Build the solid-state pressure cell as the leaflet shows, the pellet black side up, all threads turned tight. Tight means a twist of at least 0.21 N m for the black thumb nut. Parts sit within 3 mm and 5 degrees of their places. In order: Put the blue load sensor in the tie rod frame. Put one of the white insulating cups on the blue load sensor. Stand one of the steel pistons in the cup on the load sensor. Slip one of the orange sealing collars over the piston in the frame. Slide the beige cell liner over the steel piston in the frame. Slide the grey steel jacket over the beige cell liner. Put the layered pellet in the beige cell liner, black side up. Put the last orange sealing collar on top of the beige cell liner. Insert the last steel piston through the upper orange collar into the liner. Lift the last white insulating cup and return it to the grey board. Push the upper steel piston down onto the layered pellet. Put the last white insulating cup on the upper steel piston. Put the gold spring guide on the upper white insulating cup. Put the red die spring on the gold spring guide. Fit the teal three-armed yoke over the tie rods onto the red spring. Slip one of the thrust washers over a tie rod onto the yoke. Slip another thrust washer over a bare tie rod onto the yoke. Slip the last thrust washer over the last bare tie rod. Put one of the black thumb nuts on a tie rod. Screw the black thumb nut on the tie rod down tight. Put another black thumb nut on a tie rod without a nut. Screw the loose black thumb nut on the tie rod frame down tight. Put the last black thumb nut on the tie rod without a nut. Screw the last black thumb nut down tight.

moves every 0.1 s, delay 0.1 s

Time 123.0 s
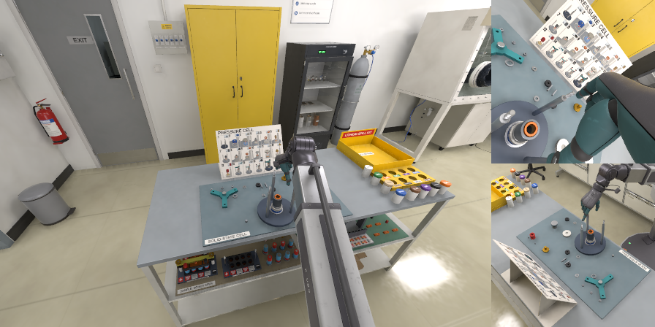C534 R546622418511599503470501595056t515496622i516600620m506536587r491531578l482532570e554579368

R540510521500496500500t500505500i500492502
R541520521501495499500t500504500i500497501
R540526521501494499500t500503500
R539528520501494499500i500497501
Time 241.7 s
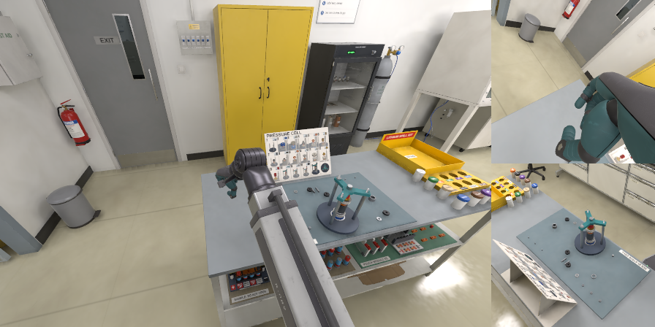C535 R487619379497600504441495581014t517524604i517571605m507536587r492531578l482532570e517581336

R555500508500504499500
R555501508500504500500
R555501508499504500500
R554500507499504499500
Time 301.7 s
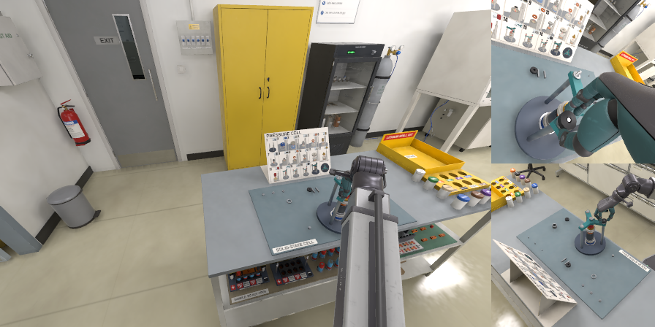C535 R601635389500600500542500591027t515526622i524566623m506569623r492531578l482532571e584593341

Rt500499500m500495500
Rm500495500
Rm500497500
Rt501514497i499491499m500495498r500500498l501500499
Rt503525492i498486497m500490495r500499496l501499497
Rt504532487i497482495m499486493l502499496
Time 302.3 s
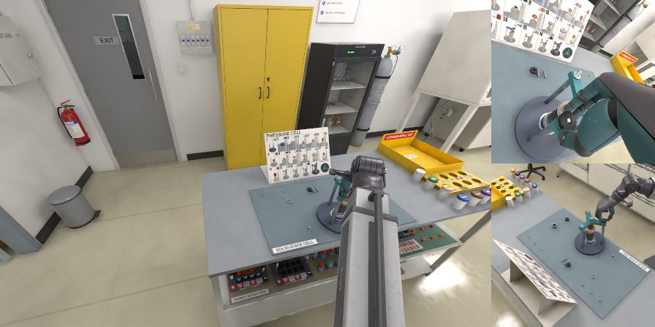C535 R601635389500600500542500591023t515527622i524565623m506564623r492531577l482532570e584593340

Ri497482495r500499496l502499496
Rt504527489i497484496m499488495r500499496l502500496
Rt503523492i498486497m500490496r500499496l502499496
Rt504525490i497484496m500488495r500499496l501499496
R501500500500502500500t505530487i497482495m500486494r500499496l501499496
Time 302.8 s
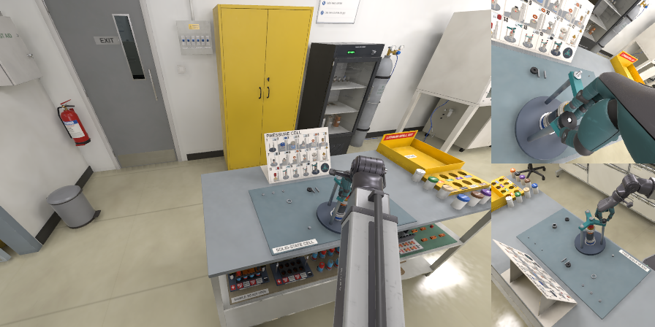C535 R601635389500600500542500591021t514528622i524564623m505563622r492530572l484530563e584593340

R500500500500509500500r500499496
R500500500500517500500r500499496l501500498
R501500501500520500500r500499496l500501498
R501500500500521500500
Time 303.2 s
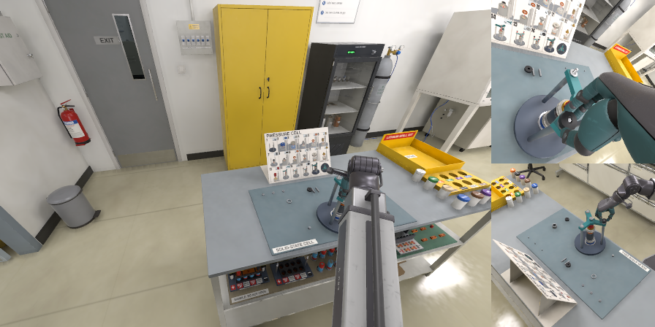C535 R601635389499600500557500582021t512528622i524564623m505564623r492528568l484529560e580593342

R500500501499521499500t508527489i497484496m500488495r500500496l500501499
R500500501499521499500t510528488i497483495m500487494l500501499
R500500501500521500500t511530487i497483495m500486494
R501500500500521500500r499501497
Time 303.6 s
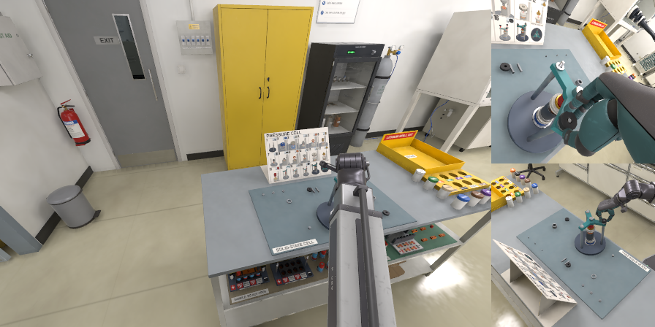C535 R601635389500600500579500561020t510529622i525563623m506564623r492528565l483531557e574593347

R501500501500521500500t512530487i496483495
R500500501499521500500
R500500501499521500500t514530487
R500500501500520500500
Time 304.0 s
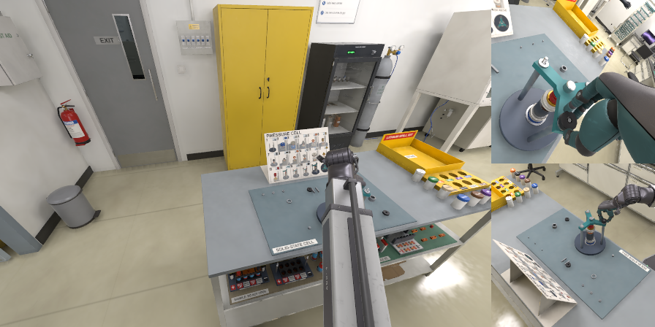C535 R601635389500600500594500533019t508529621i525563623m506564623r492529564l483531556e571593354

R500500501500515500500t516530487
R500500501499510500500
R501500501499508500500t518530486i496482494
R501500501500507501500
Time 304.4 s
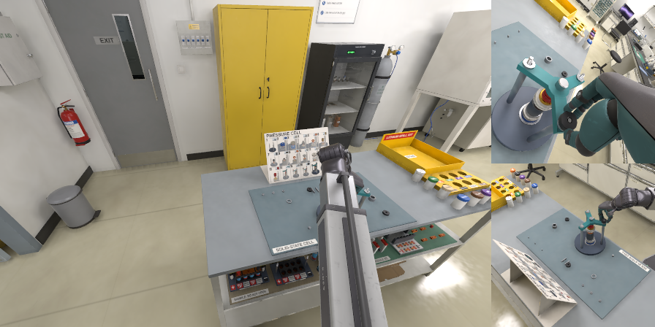C535 R601635389500600500599500514019t508529621i525563623m506564623r492529564l483531556e569593359

R500500501500500500500
Rt519531486
hold
Rt519531485
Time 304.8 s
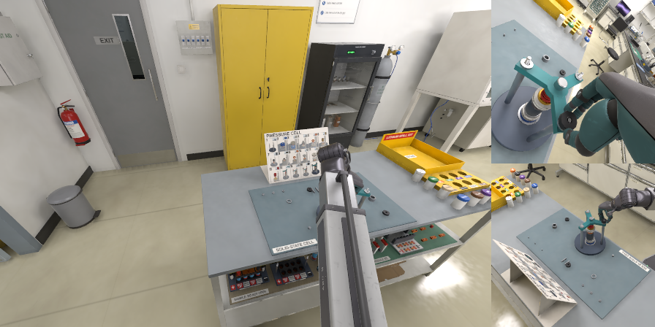C535 R601635389501600500599499514020t509529621i524564623m506564623r492529564l483531556e569593358

hold
Rt516528488i497483495m499487494r500500499
Rt509513496i498492498m499494497
R501499501t499500500i499500500m500501500r499500500l499500500
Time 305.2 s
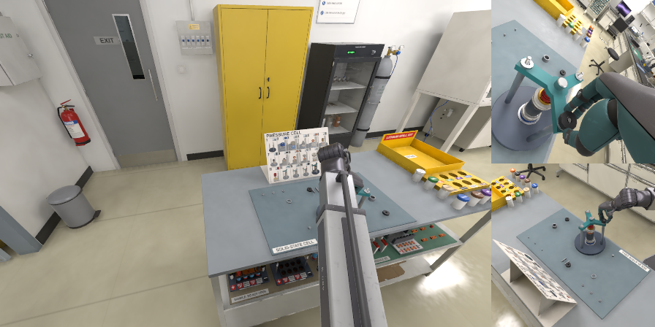C535 R601635389501600500599499514020t509529622i525564623m506564623r492529564l483531556e569593358

Rt500499500i500501500r499500500l499500500
R500498501i500501500m501501500r500500499l501500500
R500492506500499500500t502500500i500501500m500501500r501500500l501500500
R499485512500496500500t501499500i500501500m500502500
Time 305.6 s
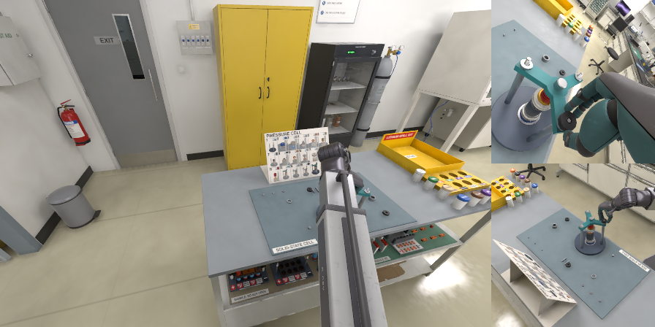C535 R601633390501600500599499515024t509527622i524566623m506566623r492529564l482531556e569591359

R498484525500490500500t502495500i500505500m500505500r500500502l500500502
R497486538500485500500t504493500i500508500m500508500r499501507l500500504
R496491545500483500500t505491500i499511500m500510500r499501506l500500507
R495496548500481500500t504491500i499512500m500511500l500501510
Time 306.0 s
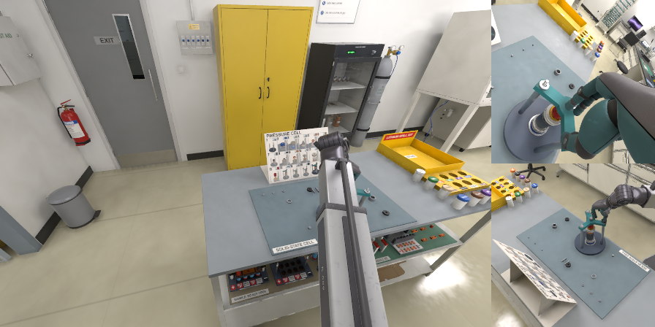C535 R599628404501600500594499533038t512520622i524573623m506574623r492529569l482531560e570586369

R496504546500481501500r500502508l500501507
R496511543501481501500t501496500i500504500m500504500l500501508
R496518539501481500500r500501504l500500504
R496524536501481500500t501499500r500500502l500501502
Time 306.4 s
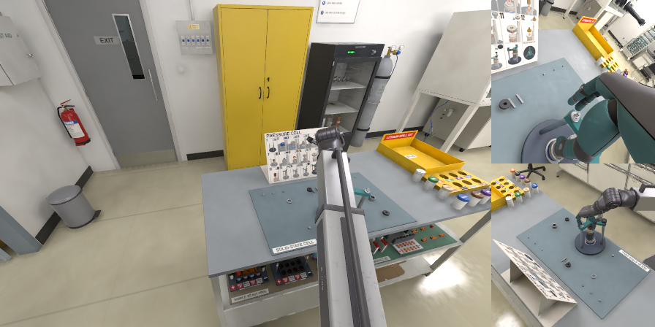C535 R597633425501600499579500561052t514514622i524581623m506581623r492531577l482532569e573588380

R497532533501481501500t501500500l500501502
R498537531501481501500
R498540528501482500500
R498544526501482500500
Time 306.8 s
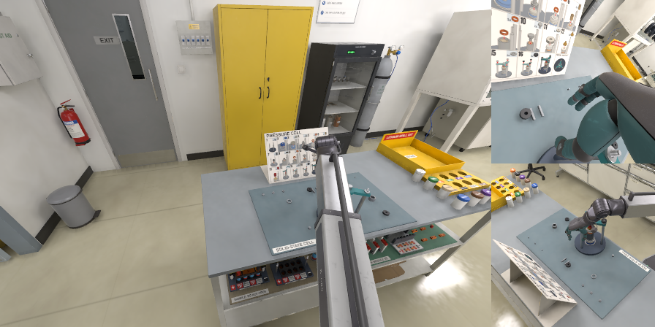C535 R596647437500600500562500579052t515514622i524581623m506581623r492531578l482532570e577601389

R497547525500481500500
R497547525500482500500
R498547522501484501500
R499545518501486501500
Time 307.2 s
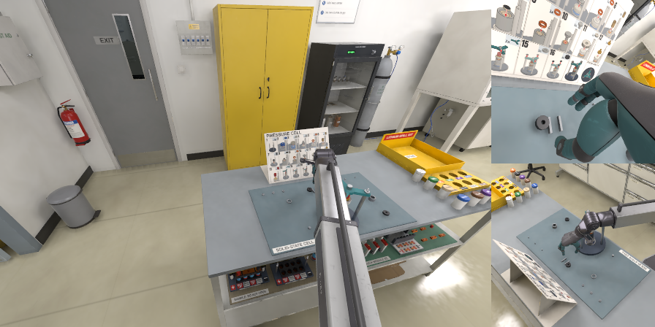C535 R595669448500600499537500593052t515514622i524581623m506581623r492531578l482532570e582618396

R499539512501490500500
R500529506
R500516501500499501500
R500506500
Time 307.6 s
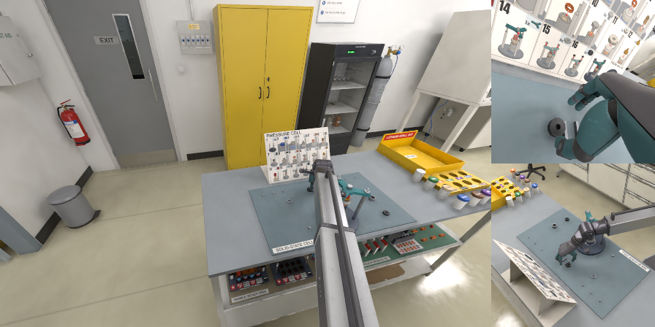C535 R595679450500600500531501595052t515514622i524581623m506581623r492531578l482532570e584629399

R500501500
hold
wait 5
R499504498t500502500m500497500
R498509497500499499500t500504500i500497500m500495500
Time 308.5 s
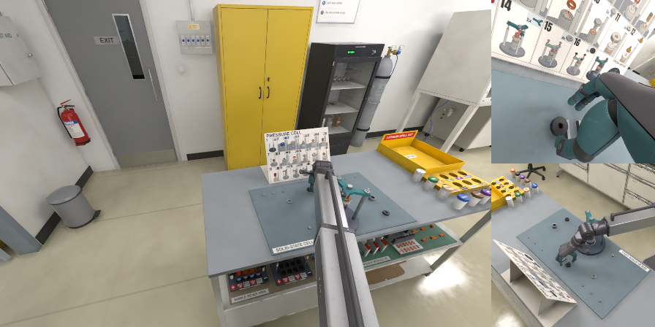C535 R594680450500600500531500595052t515514622i524581623m506581623r492531578l482532570e584629398

R498511498m500495500
R499511499500500500500m500494500
R500508500i500498500m500494500
R500505500t500501500i500496500m500494500
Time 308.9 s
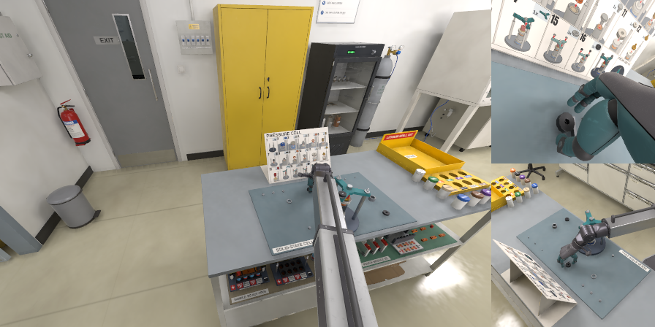C535 R594684450500600500530500595043t515518622i524578623m506573623r492531578l482532570e583633398

Rt500502500i500495500m500494500
Rt500502500i500493500m500499500
Rt500504500i500493500
Rt500504500i500493500
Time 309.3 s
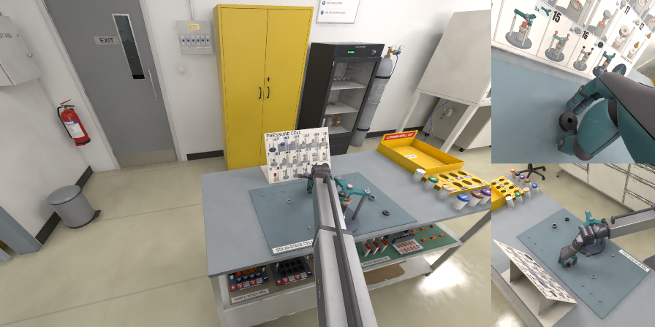C535 R594685450500600500530500595037t515520622i524572623m506572624r492531578l482532570e583634398

Rt500504500i500493500
Rt500504500i500493499
Rt499504500i500493499
Rt499504500i500494499
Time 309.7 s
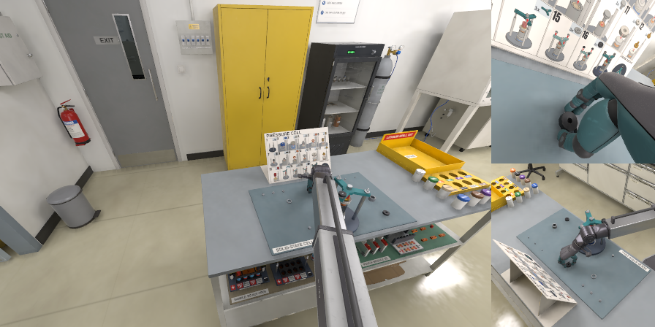C535 R594685449500600500530500595029t515524622i524564623m506572623r492531578l482532570e583634398

Rt500504499i500498500m500496499l501500500
Rt502511497i499496499m500492498r500499497l501499497
Rt503518494i498492498m499489496r500499496l502499496
Ri498490498r500499496
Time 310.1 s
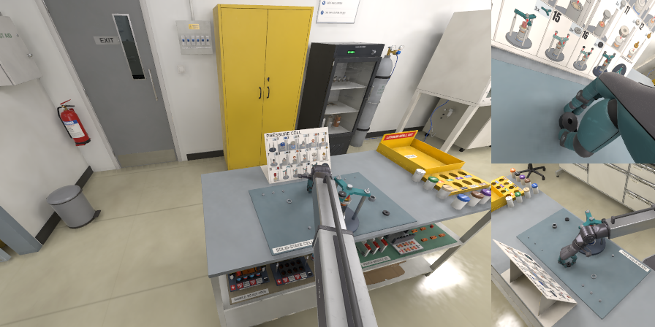C535 R594685450500600500530500595025t515527621i524564623m507570623r492530576l482532568e583634398

R501499500i498487497m499489497r500499496l502499496
R501490499t502514496i498485496r500499496l501499496
R501478499r500499496
R500466500t502512497i498487497m500497499r500499496l501499496
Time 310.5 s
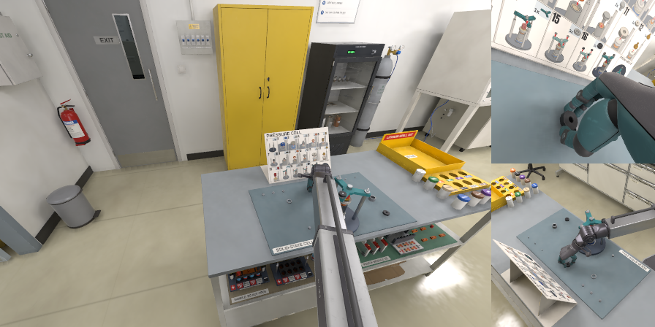C535 R594682449500600500530500595022t515528621i524563623m506565622r492529573l483530564e584630397

R500457500t502511497i498491498m501500500r500499496l501500496
R501452498500498500500r500499496
R503452496500496500500r500499496
R506458490500491500500t502514496i498490498m500498500r500500496l500501498
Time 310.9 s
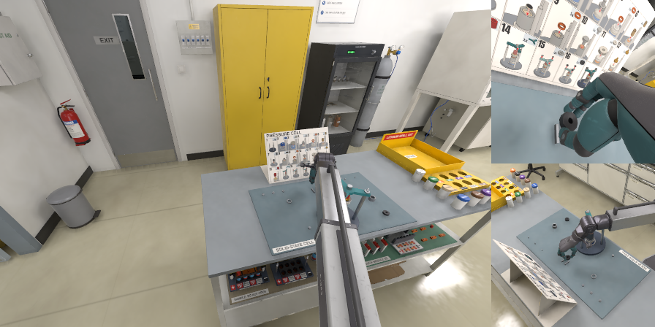C535 R594663449500600500528500596023t515527622i524563623m507566622r492528568l484530559e584613397

R509464484500485500500t502512497i498491498m500499500
R511470481500483501500t503514496i498490498r500500497
R511474480500483501500t503516495i498489497m500497499r500500497
R511475480500483500500t503518494i498488497
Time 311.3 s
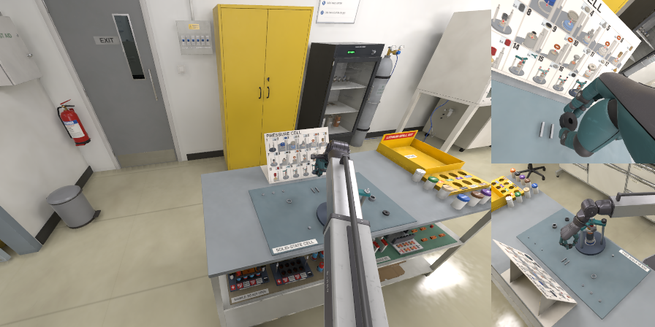C535 R598646441500600500504500600023t515527622i524563623m506566622r492528565l483531557e594601389

R510475481499483500500
R511476481499483500500t503517495
R511476480500483501500t503516495r499501498
R511476479500483501500
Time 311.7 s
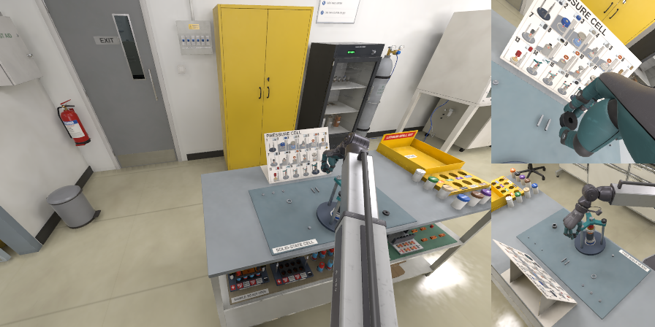C535 R602635432500600501478499598022t515528621i524564623m507566622r492528565l483531557e603591383

R512477478499484500500
R514481475499485500500
R514487474499487500500
R510499481499492501500
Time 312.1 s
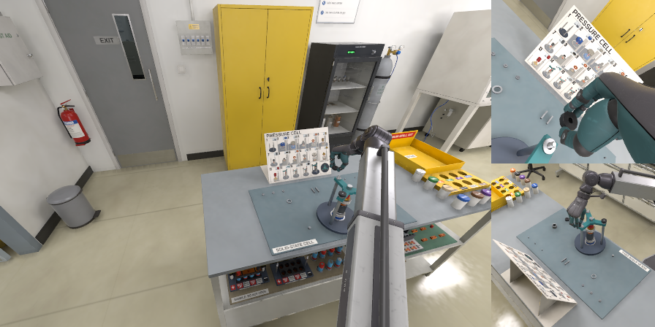C535 R608627421501600501456500590022t515528621i524564623m507566622r492529564l483531557e613584376

R505510491499497501500
R503510497t503513496m500498499r500500498
Rt503511497i498489498m500499500
hold
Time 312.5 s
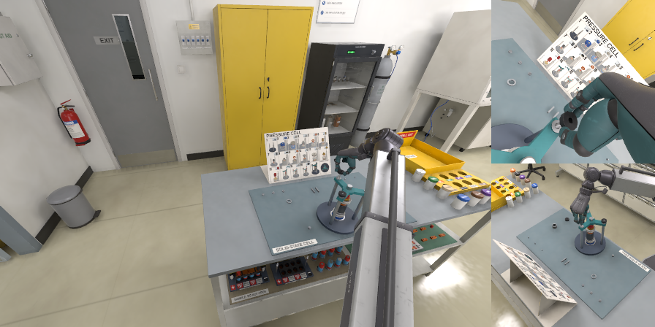C535 R609630418500600500454500589022t515528621i524564623m507566622r492529564l483531557e615587374

hold
R500501501
R499503500
R499505500
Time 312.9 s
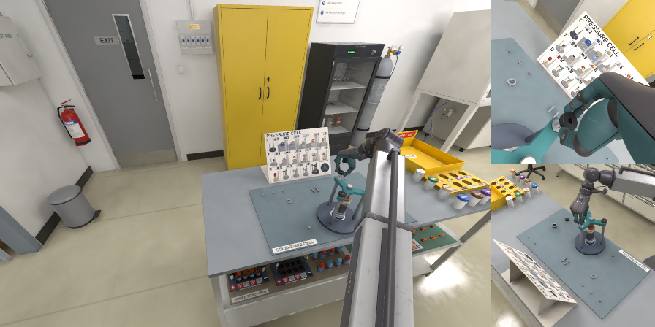C535 R609630418500600500454500589023t516527622i524563623m506566623r492529564l483531557e614587374

R499505500
R499505501
R500505501
R500505501
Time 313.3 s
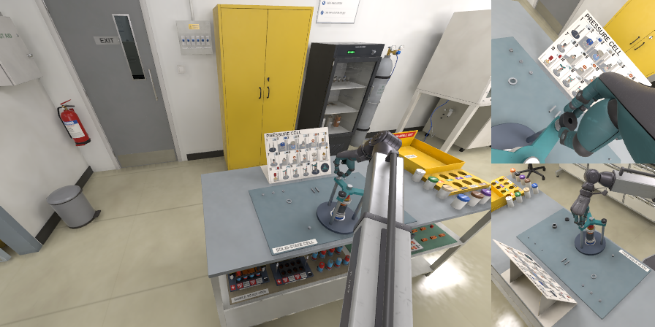C535 R609633418500600500454500589023t516527622i524563623m506566623r492529564l483531557e614589374

R500505500
R500505500
R500505500
R500504500
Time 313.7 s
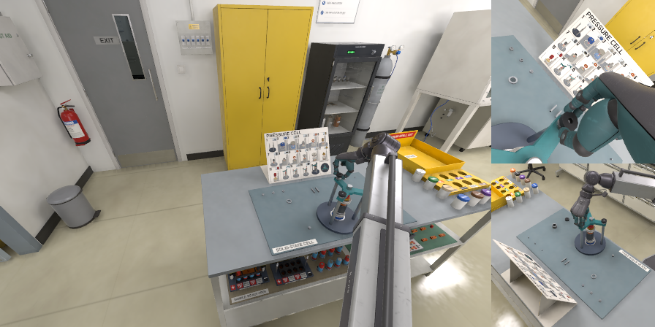C535 R609634418500600500454500589023t516527622i524563623m507566623r492529564l483531557e614591374

Rt503513496
Rt503515495i498489497
Rt503516495i498488497m500498499
Rt503517495i498487497m500497499
R500503501500507500500
R500503501500521500500
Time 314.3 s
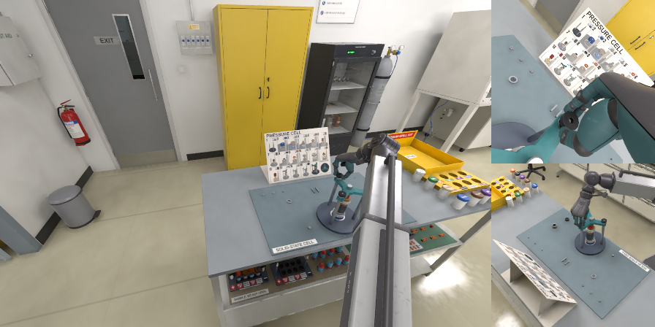C535 R609635418500600500462500592022t515527621i524563623m507566622r492529564l483531557e613591373

R500502501500531500500
R500503501500535500500
R500502501500528499500t505517494
R501502500500513499500
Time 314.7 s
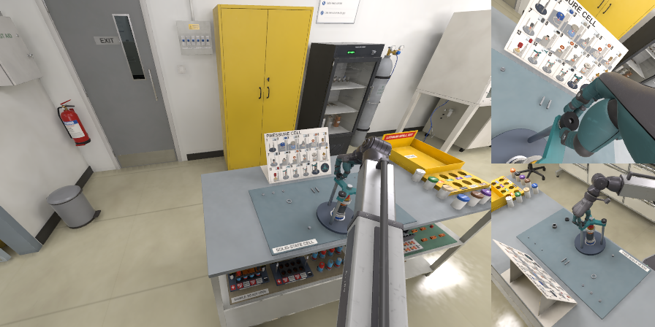C535 R609635418500600500503500600022t514527621i524563623m507566622r492529564l483531557e603591369

hold
R500502500500501500500
hold
hold
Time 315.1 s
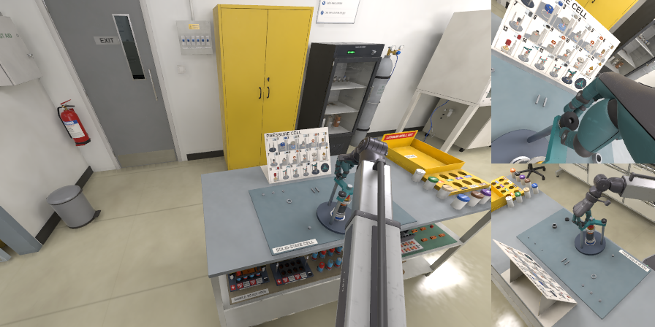C535 R609635418500600501504499600024t514527621i524564623m507567623r492529564l483531556e602591368

Rt503509498i498493499m500499500r500500499
Rt501500500i499500500m500499500r500500499l500500499
R501501500t500499500i500501500m500501500r499500500l500500499
R502501500499500500500r499500500l500500501
R502502500t500499500i501500500m500501500r500501500l500500501
R501502500t500499500i500501500m500501500r501500500
Rt500495500i499504500m500505500
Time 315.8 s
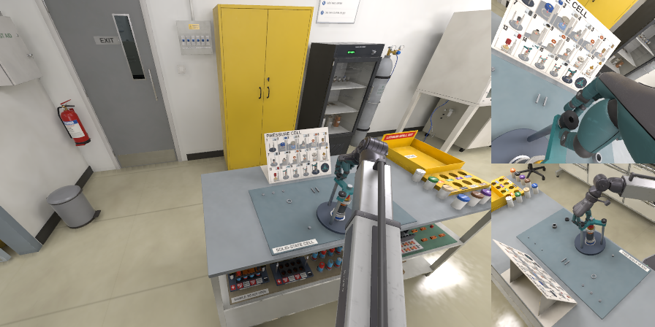C535 R609635418500600500504500600027t514525621i525566623m507568623r492529565l483531556e602591368

Rt500493500i499511499m500508500r500500506l500500506
Rt501495500i499512498m500506500r499501507l500500509
Ri499507499r499501505l500499508
R498500501i500501500r499501503l500501507
